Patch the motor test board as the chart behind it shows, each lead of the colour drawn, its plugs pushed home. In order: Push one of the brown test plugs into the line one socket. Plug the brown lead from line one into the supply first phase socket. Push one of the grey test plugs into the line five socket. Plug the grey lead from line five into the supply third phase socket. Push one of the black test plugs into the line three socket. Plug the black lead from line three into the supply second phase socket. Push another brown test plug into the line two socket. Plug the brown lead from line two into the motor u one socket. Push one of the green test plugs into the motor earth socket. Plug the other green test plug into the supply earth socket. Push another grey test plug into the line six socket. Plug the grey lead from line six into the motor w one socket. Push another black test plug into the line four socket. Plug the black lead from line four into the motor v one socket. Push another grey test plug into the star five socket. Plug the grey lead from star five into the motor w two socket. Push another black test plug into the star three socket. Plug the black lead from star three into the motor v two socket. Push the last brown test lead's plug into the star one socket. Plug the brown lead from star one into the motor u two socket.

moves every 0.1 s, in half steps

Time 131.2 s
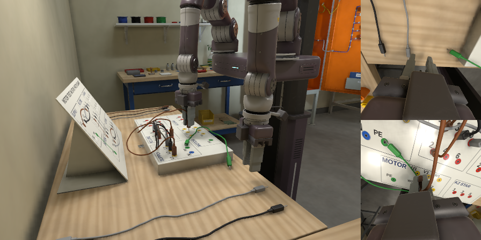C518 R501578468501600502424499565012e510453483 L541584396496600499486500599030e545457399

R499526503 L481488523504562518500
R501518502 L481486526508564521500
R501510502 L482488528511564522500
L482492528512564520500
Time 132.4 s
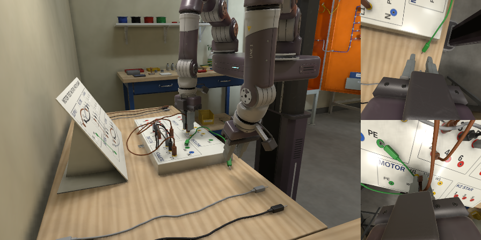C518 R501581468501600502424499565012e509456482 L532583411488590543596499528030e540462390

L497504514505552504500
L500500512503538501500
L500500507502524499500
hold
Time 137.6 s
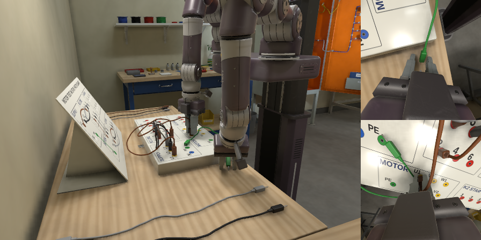C518 R504585466500600502424499565012e511459479 L530595417504589546600501491025e530475393

R501498502
hold
L501498502
hold
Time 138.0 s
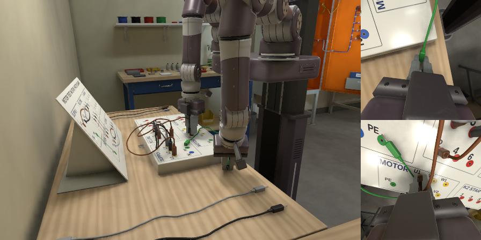C518 R504585466501600502424499565012e511459480 L530595417504589546600500491012e529475393

R503496501
hold
hold
hold
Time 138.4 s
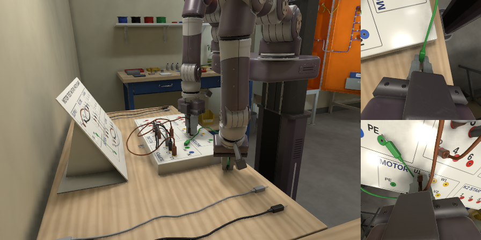C518 R504585466501600502424499565012e511459479 L530595417504589546600500491012e530475393

hold
L504500502
hold
L502498503
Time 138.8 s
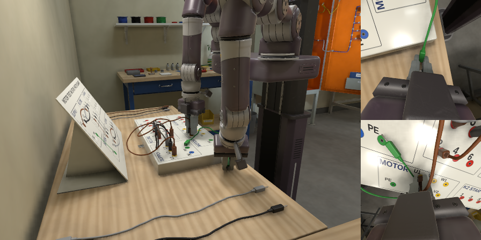C518 R504585466501600502424499565012e511459479 L530596417504589546600500491012e530475392

hold
hold
R501496502497500499512
hold
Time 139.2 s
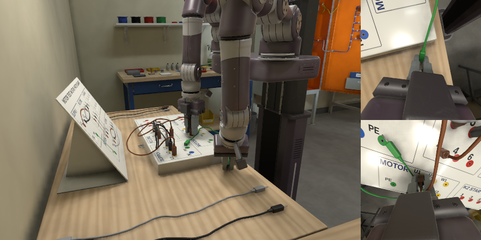C518 R504585466501600502424499565020e511459480 L530595417504589546600500491012e530475392

hold
R502500503
R502498503 L501498502
R501490502 L501488502
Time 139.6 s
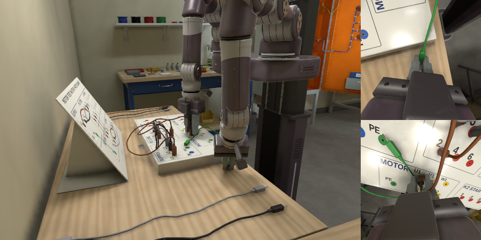C518 R504584466501600501424500565024e511459480 L530595417504589546600500491012e530475392

R501476502 L500474504501496502500
R502454503 L497452507504484502500
R502434503 L495432510508472502500
R498418508501498497500 L487416524516458504500
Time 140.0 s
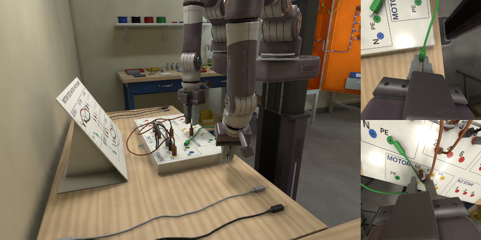C518 R504576466501600501424500565024e513451483 L529586418498588548600502502012e533466393

R496406516502498492516 L477410540525446506500
R492400529499498482500 L465408554530440507500
R485400537494496471500 L459408567536440509500
R482400544484498463500 L456410574535440511500
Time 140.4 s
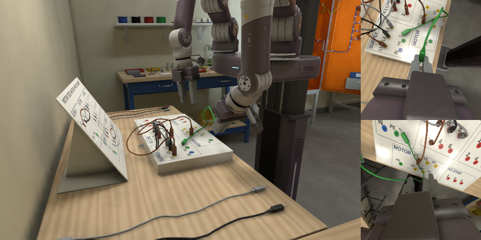C518 R502553472516599498424514563040e512435496 L522565430468574559588501547012e539454394

R482400544475500459500 L454412575532442511500
R485406537464504461500 L452422576529448508500
R487418529459506467500e482482551 L453438580526458508500e475488543
R490446511464506475500e483486538 L453460587517470508500e454502563
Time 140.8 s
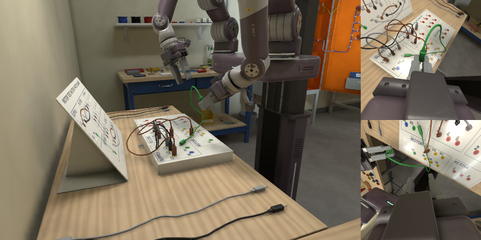C518 R499535478540588473434548558040e506425515 L511551446444561556567494574012e538448401

R494476494472506482500e483500518 L454478594508482509500e436508583
R499506482484504489500e483510503 L458490589501494509500e429510595
R503522477e481522484 L463496578495502508500
R506522480 L476498557492504507500
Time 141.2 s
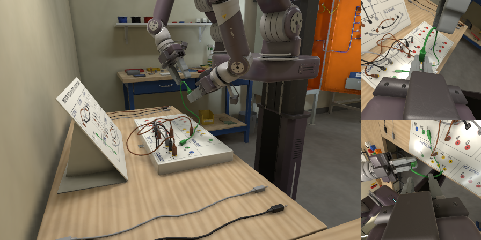C518 R498536474545582464438557554040e502428516 L502549463439558554565498576012e524449419

R503512486 L487498536494502506500
R504504495 L495498519498502504500
R503500498498500501500
R503500501
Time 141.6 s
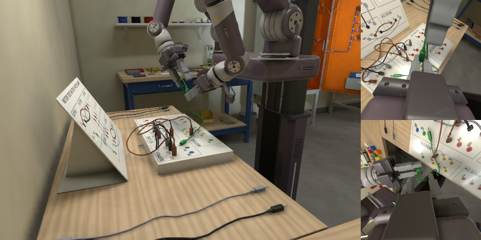C518 R499537473544582464438557554040e501429514 L501549466438558554566500575012e520450426

hold
hold
hold
R503496498504502507500
R506494491510502513500
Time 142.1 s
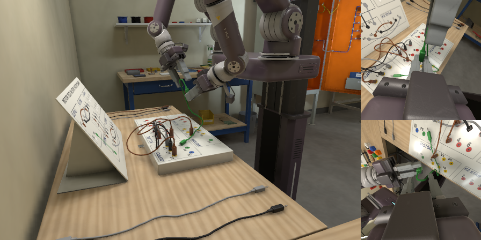C518 R499537473543583464438556555040e502429514 L501549466438558554566500575012e520450426

R509498488511500514500
R508506486510500513500
R505514485
R504518488501500502487
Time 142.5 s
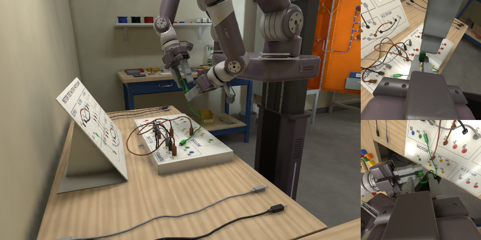C518 R500538470536588470434547558040e506428511 L501549466438558554566500575012e520450426

R505522490
R507524489
R509520492
R509514495
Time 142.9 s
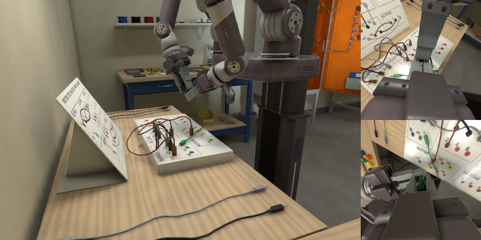C518 R501543468536589470433547558027e504431507 L501549466438558554566500575012e520450426

hold
hold
hold
R501500502500500500473
hold
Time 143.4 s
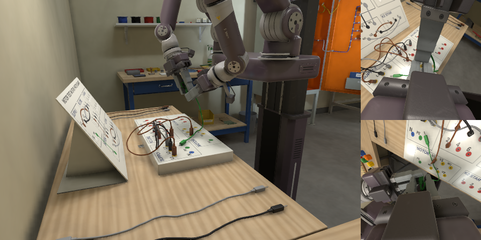C518 R501545467536589470433547558027e504432506 L501549466438558554566500575012e520450426

hold
R504498502
hold
hold
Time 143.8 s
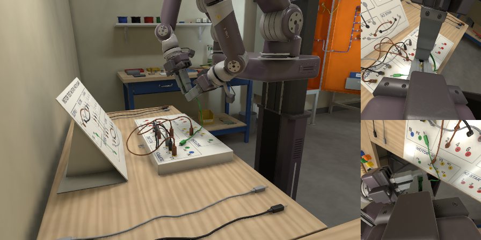C518 R501545467535589471433546559013e504432506 L501549466439558553566500575012e520449426

hold
L499498503501500502518
hold
hold
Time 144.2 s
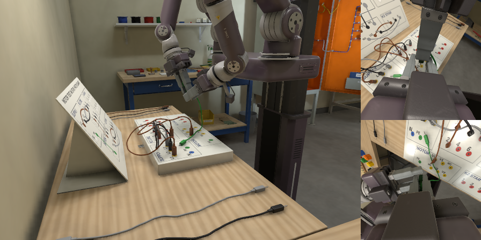C518 R501545467536589470433546558012e504432506 L501549467439558554566501575030e520450426

hold
L506496499
L512490493
L517484482496500498500
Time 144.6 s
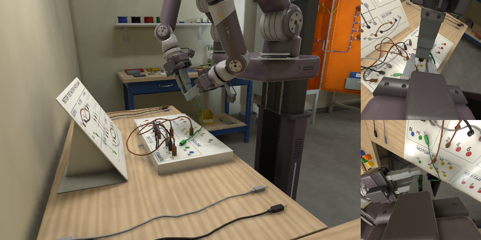C518 R501545467536588470433547558012e504432506 L502548466438558554566500575030e521449425

L521478466491498494500e546452486
R504500500501500502500 L521482450482496483500e560430503
R511504495507498503500 L516492434472494473500e564418531
R522514489514496508500 L509500422462490465500e557420552
